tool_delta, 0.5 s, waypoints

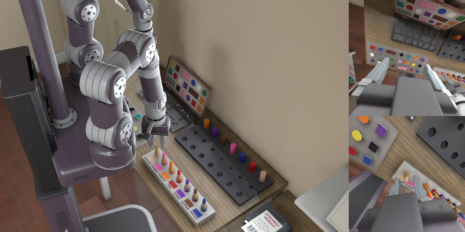R -72 1167 1020, 0 100 0, 99 0 -13, 34. L -118 1007 1311, 1 100 0, 64 0 -77, 94. Base. Camera 1260, 0 71 71, 100 1 0

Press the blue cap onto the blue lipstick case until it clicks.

R506586470501499519500 L500500500500500500500 B500500500
